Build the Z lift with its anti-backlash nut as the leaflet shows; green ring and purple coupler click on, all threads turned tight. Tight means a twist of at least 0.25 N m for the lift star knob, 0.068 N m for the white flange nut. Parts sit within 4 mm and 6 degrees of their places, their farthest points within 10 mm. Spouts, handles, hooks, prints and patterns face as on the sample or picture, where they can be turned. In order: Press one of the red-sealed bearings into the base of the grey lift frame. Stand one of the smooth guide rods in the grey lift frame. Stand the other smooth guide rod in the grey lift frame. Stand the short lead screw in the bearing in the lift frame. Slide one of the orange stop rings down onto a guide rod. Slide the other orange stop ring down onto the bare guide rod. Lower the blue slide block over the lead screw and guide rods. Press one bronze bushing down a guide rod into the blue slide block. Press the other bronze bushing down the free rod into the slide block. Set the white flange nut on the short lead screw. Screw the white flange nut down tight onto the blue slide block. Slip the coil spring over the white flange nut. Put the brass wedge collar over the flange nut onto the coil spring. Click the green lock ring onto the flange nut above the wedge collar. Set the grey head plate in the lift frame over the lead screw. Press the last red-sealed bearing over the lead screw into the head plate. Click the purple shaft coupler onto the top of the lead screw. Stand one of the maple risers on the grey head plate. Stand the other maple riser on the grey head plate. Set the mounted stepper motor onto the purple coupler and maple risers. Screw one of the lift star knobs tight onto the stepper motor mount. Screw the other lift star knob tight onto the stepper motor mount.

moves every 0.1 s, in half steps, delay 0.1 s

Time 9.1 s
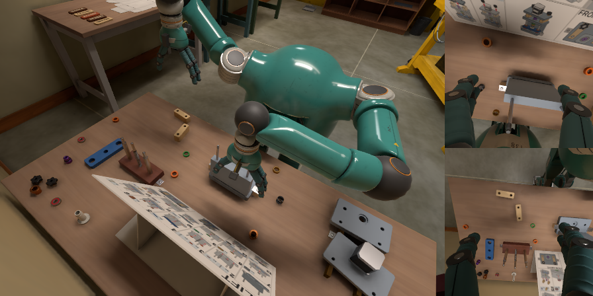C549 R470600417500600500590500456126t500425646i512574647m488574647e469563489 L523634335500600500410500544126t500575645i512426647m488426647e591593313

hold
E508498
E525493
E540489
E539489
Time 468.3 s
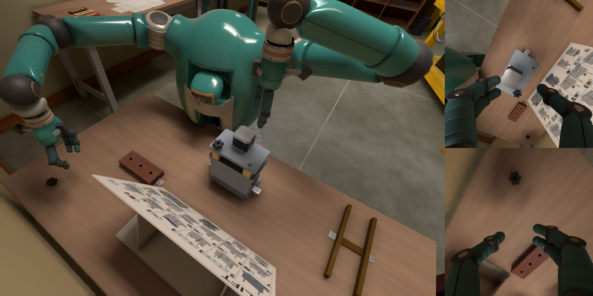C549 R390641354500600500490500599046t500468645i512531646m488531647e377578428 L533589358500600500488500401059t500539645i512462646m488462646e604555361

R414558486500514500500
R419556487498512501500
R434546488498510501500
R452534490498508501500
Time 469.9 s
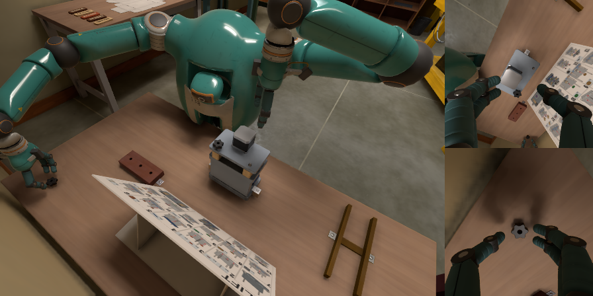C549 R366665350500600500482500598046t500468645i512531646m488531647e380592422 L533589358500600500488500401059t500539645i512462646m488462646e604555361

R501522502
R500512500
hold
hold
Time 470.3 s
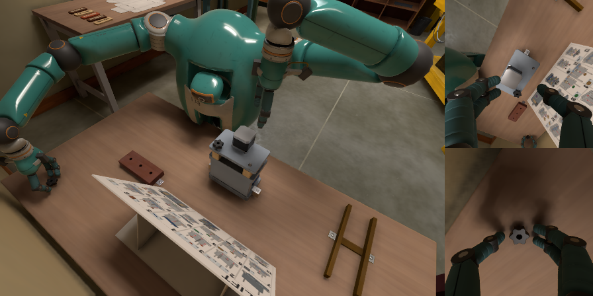C549 R366668350500600500481500598046t500468645i512531646m488531647e380593422 L533589358500600500488500401059t500539645i512462646m488462646e604555361

Rt500504500i500497500m500496500
R502500499t500505500i500496500m500495500
Rt500505500m500495500
Rt500505500i500496500m500495500
Rt500505500i500496500m500495500
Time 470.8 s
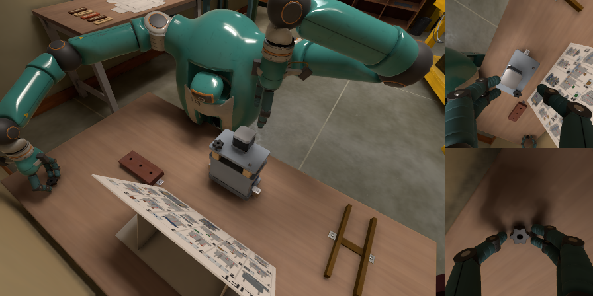C549 R366668350500600500481500598038t500472645i512528646m488527646e380593422 L533589358500600500488500401059t500539645i512462646m488462646e604555361

Rt500505500i500496500m500495500
Rt500505500i500496500m500495500
Rt500505500i500496500m500495500
Rt500502500i500496500m500498500
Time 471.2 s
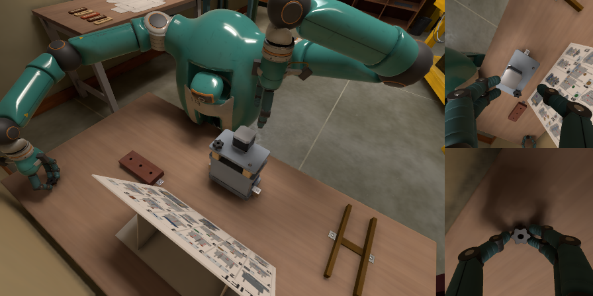C549 R366668350500600500481500598027t500478646i512523646m488521647e380593422 L533589358500600500488500401059t500539645i512462646m488462646e604555361

Rt500499500i500496501m500501500
Rt500503499i500499500m500498499
Rt500509497i500497499m500493498
Rt500512496i500495498m500492498
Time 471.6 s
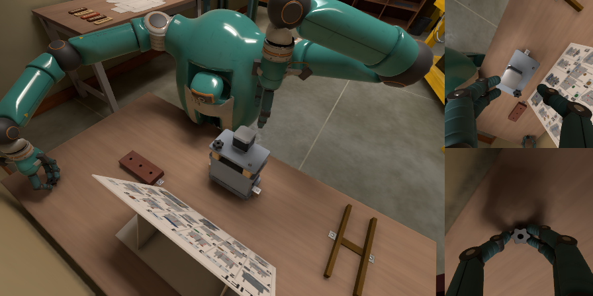C549 R366668350500600500481500598025t500479646i512521647m488521647e380593422 L533589358500600500488500401059t500539645i512462646m488462646e604555361

hold
Rt500509497i500494498m500492498
Ri500493498
hold
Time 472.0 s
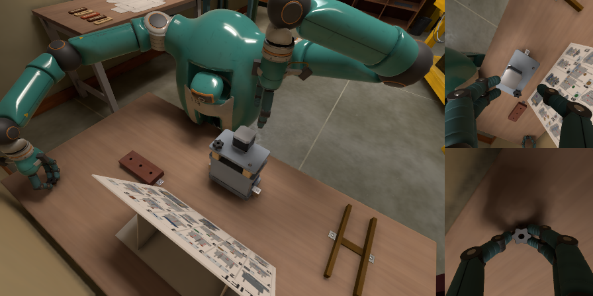C549 R366668350500600500481500598023t500481645i512522646m488520647e380593422 L533589358500600500488500401059t500539645i512462646m488462646e604555361

R501498502
R501486502500496500500t500510497m500491498
R503470501498490501500
R519454500498476501500i500492497m500491497
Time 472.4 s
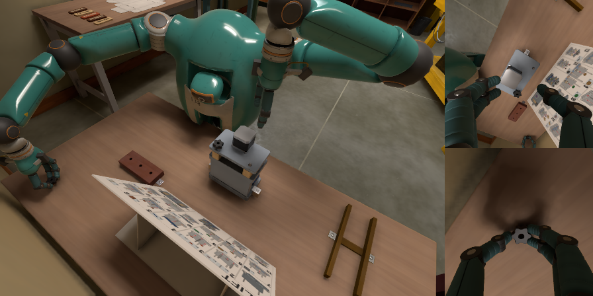C549 R366666351500600500479500598023t500481645i512521646m488520647e379591423 L533589358500600500488500401059t500539645i512462646m488462646e604555361

R536448500500462500500
R555448499502454499500t500511496
R570452498502448499500m500491497
R574456499500448500500
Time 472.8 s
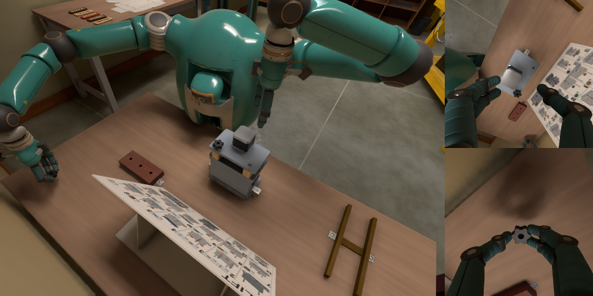C549 R374656350500600500455500589023t500481645i512521646m488519647e378587424 L533589358500600500488500401059t500539645i512462646m488462646e604555361

R576456498500448500500i500492498
R576456498500446500500t500512496m500490497
R578458497500446500500e509474488
R576458498502448499500i500491497
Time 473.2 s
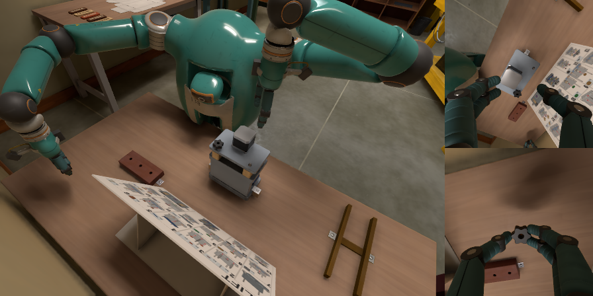C549 R393645350500600499420500560022t500481645i512521646m488519647e379581423 L533589358500600500488500401059t500539645i512462646m488462646e604555361

R576458498502448499500t500512495
R576458498499448498500
R576456498499448498500
R576456498500448500500
